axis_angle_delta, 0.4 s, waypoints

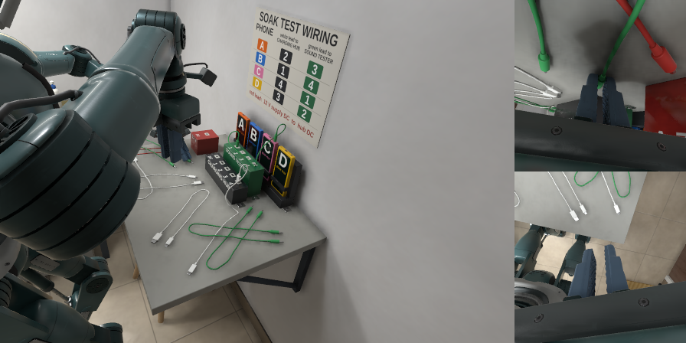R 329 -218 312, 6 3 -100, 44 -90 0, 13. L 511 212 16, 29 -58 -76, 89 45 0, 8. Base. Camera 192 -689 606, 49 68 -55, 85 -51 14

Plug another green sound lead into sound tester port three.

right position: 0.1 0.0 0.0; rotation: -0.59 -0.34 -0.73 0.1; gripper: 1.2
left position: 0.5 -1.1 2.4; rotation: 0.92 0.33 -0.23 0.3; gripper: 0.0
base: 0.0 0.0 0.0
